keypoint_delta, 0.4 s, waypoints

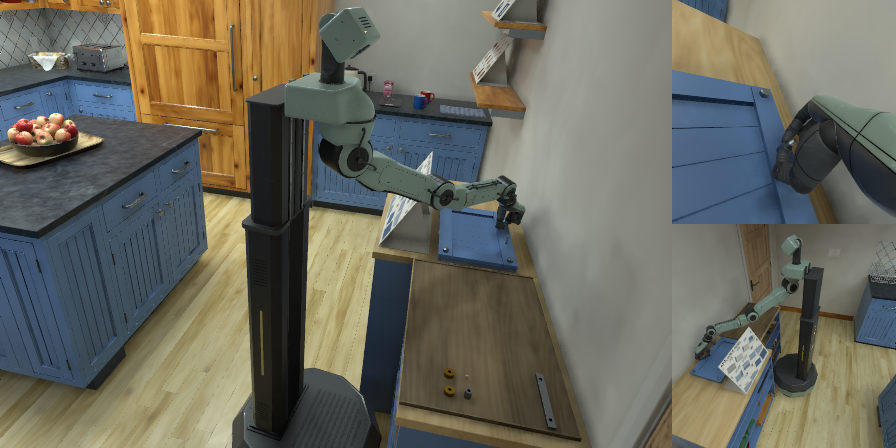R 742 875 1650, 1 100 7, 79 -5 61, 5, tips 22 38 129, 24 70 131, 8 55 75, -13 52 68. Base. Camera 912, 3 48 88, 100 -6 0

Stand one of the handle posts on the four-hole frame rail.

R500504499503500503495500497t501507497i502491495m500500501r500500500 B500500499
